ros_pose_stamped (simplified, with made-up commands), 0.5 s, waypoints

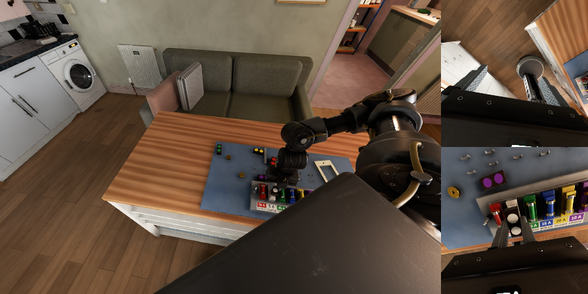R 283 -393 101, 1 0 -100, -62 -78 0, 25. L 463 432 568, 0 0 -100, 0 -100 0, 110. Base. Head -29 50. Camera 118 -37 739, 57 -31 -76, -48 -88 0
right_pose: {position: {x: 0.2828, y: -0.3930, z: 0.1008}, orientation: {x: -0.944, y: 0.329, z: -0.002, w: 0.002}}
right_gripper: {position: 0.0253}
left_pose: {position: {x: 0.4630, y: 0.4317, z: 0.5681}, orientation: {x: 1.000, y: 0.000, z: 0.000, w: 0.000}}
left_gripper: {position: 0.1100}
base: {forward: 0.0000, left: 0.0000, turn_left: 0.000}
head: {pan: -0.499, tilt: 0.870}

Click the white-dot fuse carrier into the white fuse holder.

right_pose: {position: {x: 0.2830, y: -0.3934, z: 0.0877}, orientation: {x: -0.945, y: 0.328, z: -0.002, w: 0.002}}
right_gripper: {position: 0.0000}
left_pose: {position: {x: 0.4632, y: 0.4317, z: 0.5680}, orientation: {x: 1.000, y: 0.000, z: 0.000, w: 0.000}}
